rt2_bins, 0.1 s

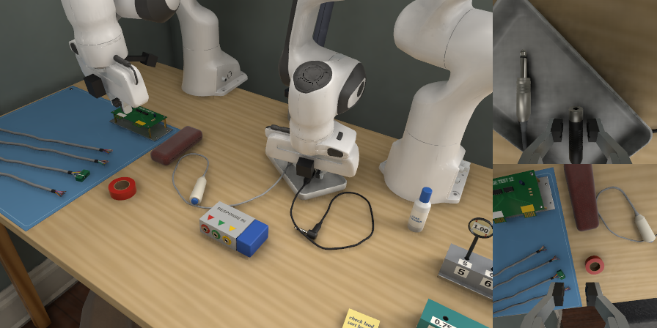R 464 -163 171, -10 1 -99, 3 100 0, 25. L 210 171 21, -26 -9 -96, -33 94 0, 28. Camera 861 579 606, -58 -55 -60, -68 73 0

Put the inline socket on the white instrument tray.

0 128 128 128 128 128 128 175 128 128 128 128 128 128 166
